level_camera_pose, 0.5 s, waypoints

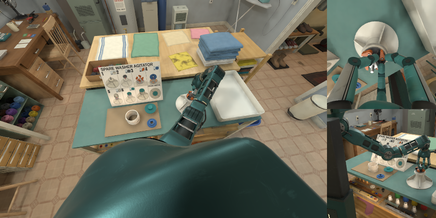R 230 618 491, 1 100 0, 48 -1 -87, 19, tips 0 -16 152, 16 9 152, -16 9 152. Camera 767, 0 86 50, 100 0 0
R558655373501600500548499413019t500500500i500500500m500500500

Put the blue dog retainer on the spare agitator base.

R558651373501600500548499413053t500481500i515509500m485509500
